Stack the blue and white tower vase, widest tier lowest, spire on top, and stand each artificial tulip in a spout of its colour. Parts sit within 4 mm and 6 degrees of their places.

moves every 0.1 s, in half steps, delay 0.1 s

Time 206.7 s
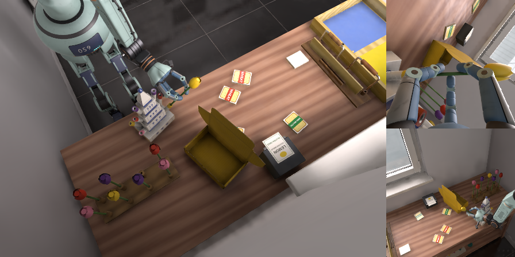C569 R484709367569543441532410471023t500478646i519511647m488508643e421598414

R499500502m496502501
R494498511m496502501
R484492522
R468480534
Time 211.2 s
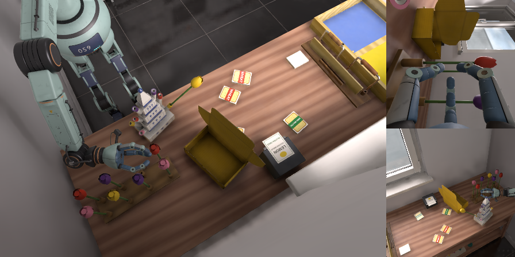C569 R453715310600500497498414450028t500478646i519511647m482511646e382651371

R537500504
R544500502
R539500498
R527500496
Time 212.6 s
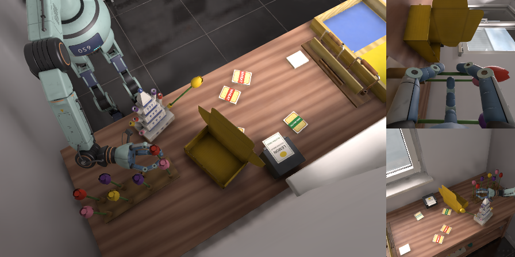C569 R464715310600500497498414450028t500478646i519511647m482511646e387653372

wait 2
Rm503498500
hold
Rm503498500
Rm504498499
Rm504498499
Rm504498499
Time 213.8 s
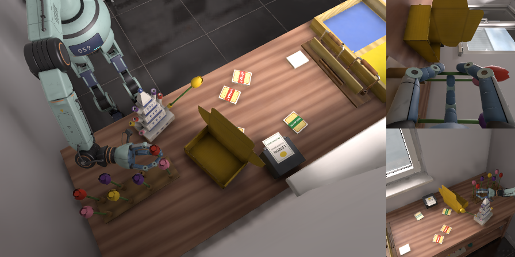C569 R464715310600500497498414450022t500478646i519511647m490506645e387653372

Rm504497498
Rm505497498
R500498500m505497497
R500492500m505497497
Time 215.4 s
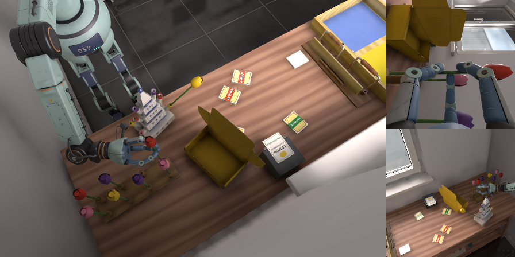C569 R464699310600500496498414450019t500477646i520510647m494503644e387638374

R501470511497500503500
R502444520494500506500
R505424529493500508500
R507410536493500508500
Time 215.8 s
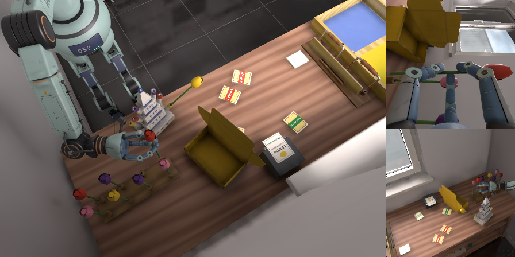C569 R464687314600504496501412453019t500477646i520510647m494503643e387624377

R509402543491500510500
R511400550491500510500
R514406559491500510500
R517424569493500508500
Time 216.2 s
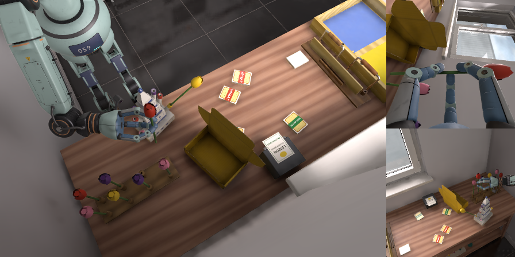C569 R467667325599510495507409459019t500477646i520510647m494503643e387601390

R522438581494500506500
R527464591494498504500
R531488599496498505500
R534502602494500506500
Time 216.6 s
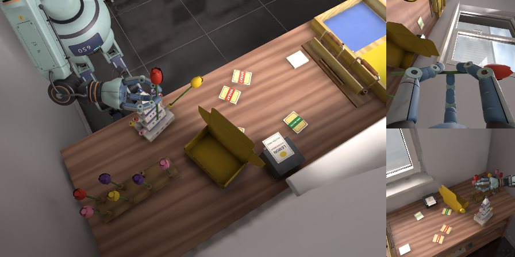C569 R472658344599515494511408463019t500477646i520510647m494503643e389586404

R535508604491500510500
R530518600487500515500
R523528596486500517500
R508542591486500517500
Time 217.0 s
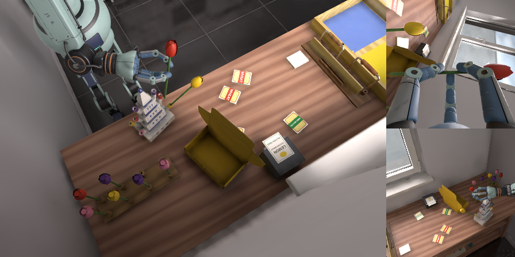C569 R478661364597522491518406470019t500477646i520510647m494503643e391579413

R493550580487500515500
R485550552492498510500
R483548526496498505500
R485540508
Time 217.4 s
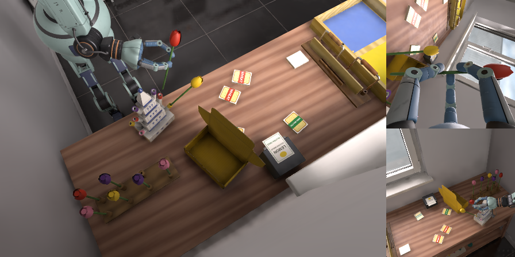C569 R476672378595530490527406477019t500477646i520510647m494503643e393576419

R489530496499500502500
R495516496
R499506497
hold
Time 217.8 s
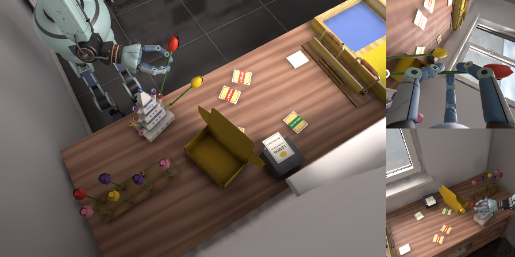C569 R474677378595531489528406478019t500477646i520510647m494503643e394579415

hold
R499506497
R495512496501502498500
R494514494
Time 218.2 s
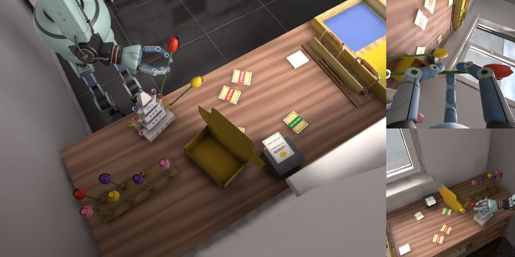C569 R474679378595530489527406478019t500477646i520510647m494503643e395580414

R494516494
R494520492
R492524491
R490528491
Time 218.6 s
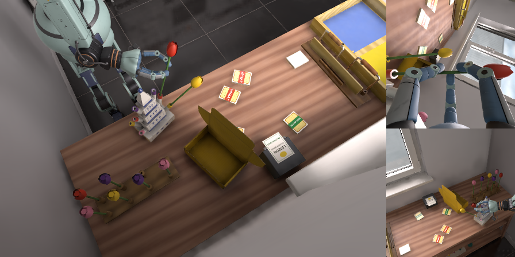C569 R472683376595530489527406478019t500477646i520510647m494503643e396583410

R489530490
R491526489
R492524491
R494518494
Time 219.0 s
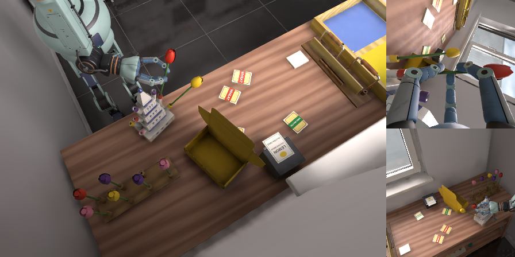C569 R471688374595530489527406478019t500477646i520510647m494503643e397587406

R495510496
R499504497
hold
hold
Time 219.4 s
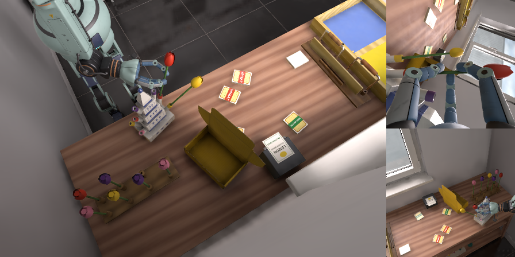C569 R470690373595530489527406478019t500477646i520510647m494503643e397589404

hold
Rm497501500
hold
hold
Rm498502500
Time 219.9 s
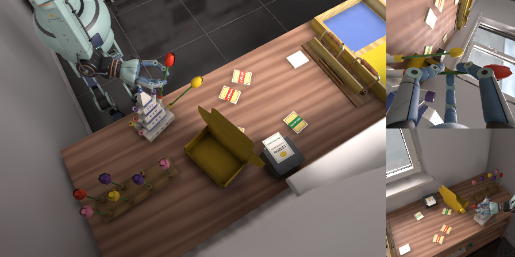C569 R470690373595530489527406478020t500477646i520511647m492504644e397589404

Rm498502500
Rm498502500
Rm497501500
Rm497501500
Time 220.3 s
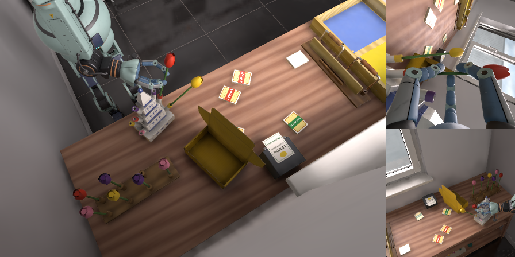C569 R470690373595530489527406478022t500478646i519511647m490506644e397589404

Rm497501500
Rm497502500
Rm497502500
Rm497502501
R497500501m496502501
R487498506m496502501
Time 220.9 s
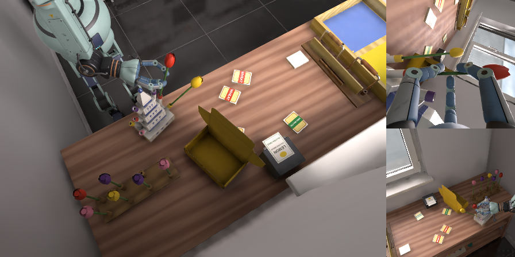C569 R470690373595530489527406478025t500478646i519511647m485508644e397589404

R473494510
R450486511
R430482507501500498500
R422488493501504496500m500500501
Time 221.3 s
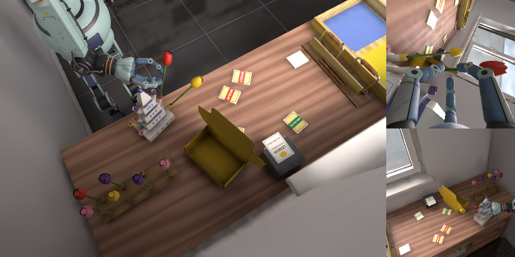C569 R464689375595530489527406478028t500478646i519511647m482510645e394587405

R424500475504508495500m501500501
R424512456504512493500
R421518440503516490500m500500501
R424522429504518487500
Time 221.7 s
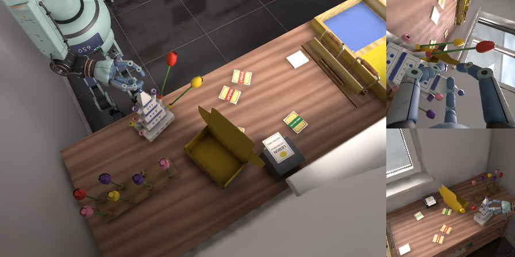C569 R445689368595526482521406474027t500478646i519511647m482510646e382589398

R431524421507520485500
R444526414507522485500
R451526410507526485500
R454530409508530484500
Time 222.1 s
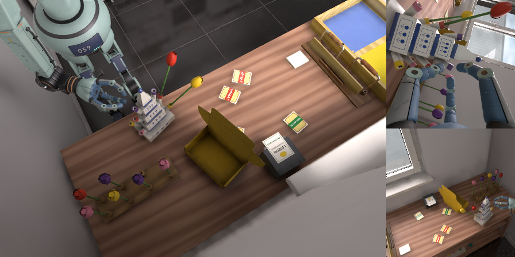C569 R432693353594518471508406468028t500478646i519511647m482510646e375597390

R453532413508530482500
R455534412508530482500
R458536409508528484500
R463536406507524485500
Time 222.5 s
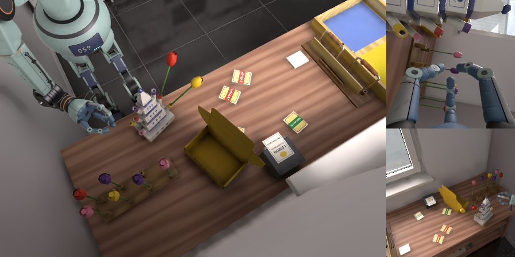C569 R420701330586507450486408462028t500478646i519511647m482510646e370613379

R468536405506522487500
R474534407506522489500
R479532409506520489500
R503524419502514492500
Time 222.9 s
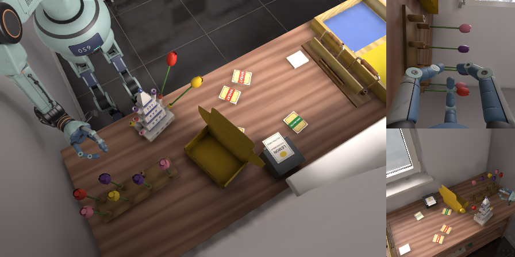C569 R414707312579502439473412461028t500478646i519511647m482510646e368622375

R526516428501510496500
R532508447
R526502471
R514498488
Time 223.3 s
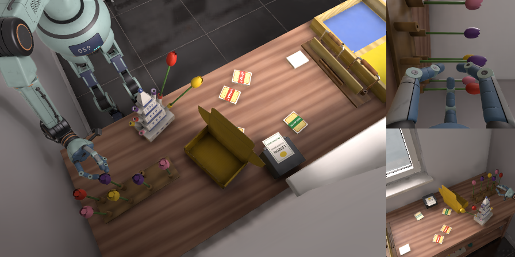C569 R416711296575500434467414462028t500478646i519511647m482510646e371631372

R506500496
R503500499
hold
hold
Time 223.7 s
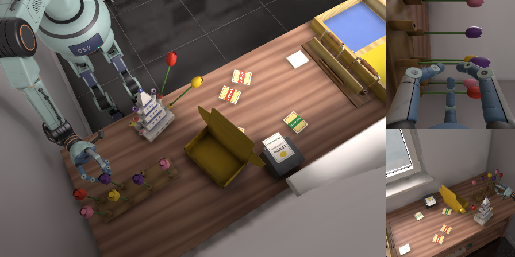C569 R418711295574500433467414462028t500478646i519511647m482510646e373632372

hold
R508500494
R518498485
R529498476
R535500471
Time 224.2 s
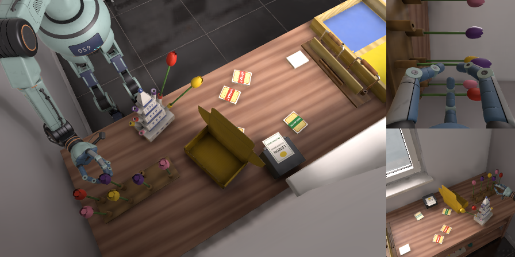C569 R420711293574500433467413462028t500478646i519511647m482510646e374632372

R528500471
R519500479
R510500489
R503500497
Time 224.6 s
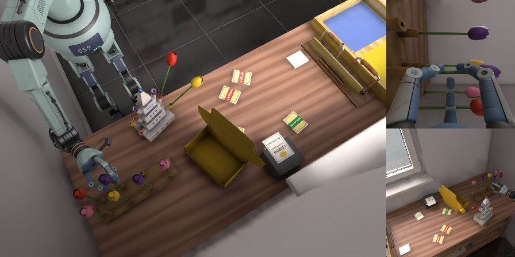C569 R426711287575500433467413462028t500478646i519511647m482510646e377635372

hold
hold
hold
hold
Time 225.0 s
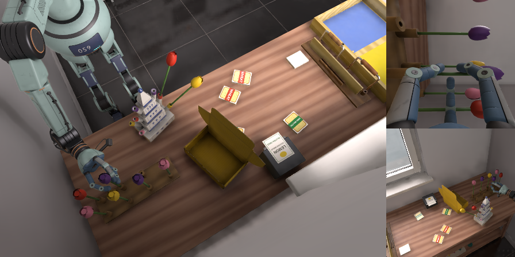C569 R426711287574500433467413462028t500478646i519511647m482510646e377635372

hold
hold
hold
hold
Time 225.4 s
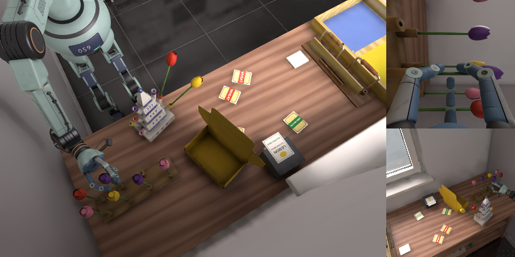C569 R426711287574500433467413462028t500478646i519511647m482510646e377635372

Rm503499501
hold
Rm503498500
Rm504497499
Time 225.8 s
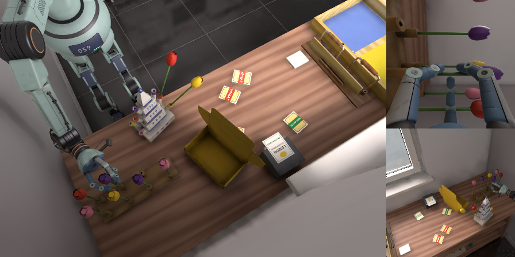C569 R426711287574500433467414462026t500478646i519511647m484510647e377635372

Rm505497498
hold
Rm504498499
Rm504498499
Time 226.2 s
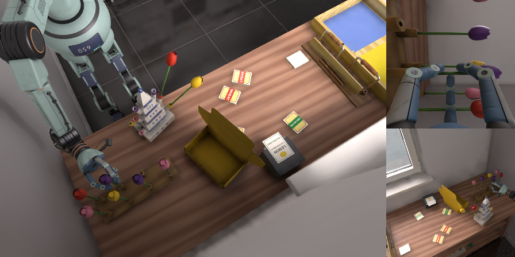C569 R426711287574500433467413462023t500478646i519511647m488507646e377635372

Rm504498499
Rm504498499
Rm504498498
Rm505497498
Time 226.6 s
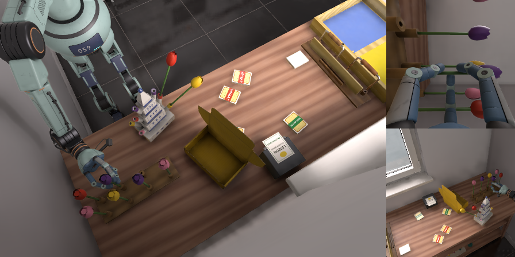C569 R426711287574500433467414462020t500478646i519511647m491505645e377635372

R500498500
R500492500
R500482500
R500466500
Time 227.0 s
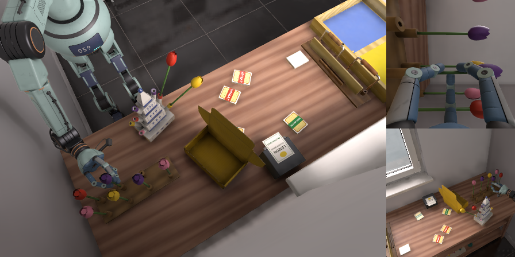C569 R426710287574500433467414462019t500477646i520510647m493504645e377634373

R500452500
R500448500
R500448500
R500460500
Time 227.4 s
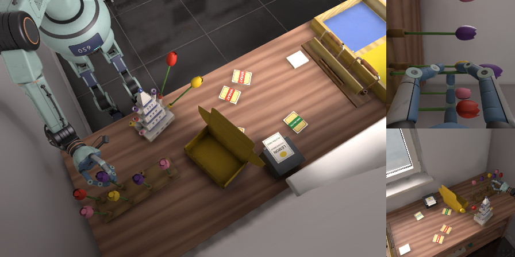C569 R426701287574500433467414462019t500477646i520510647m493504644e377627374

R501474498
R501490498
R500496500
hold
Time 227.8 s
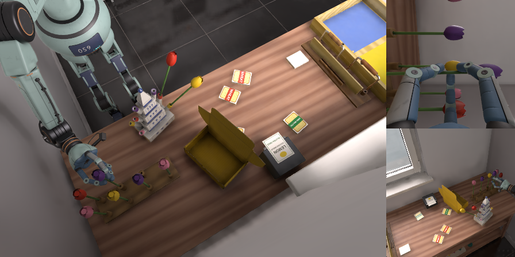C569 R426695287574501433467414462019t500477646i520510647m493504644e377622376

hold
R506494508500498500500
R513486519500496500500
R526472536499494502500
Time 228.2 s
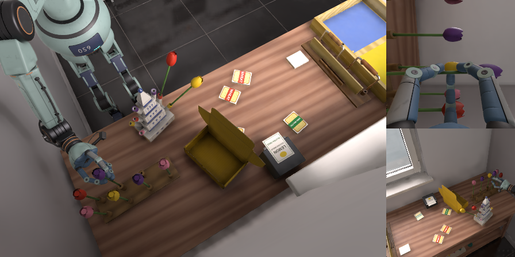C569 R427694288575500434467414462019t500477646i520510647m493504644e377621376

R539460555499492504500
R548452566497490503500
R552450572497486503500
R556446573496484505500
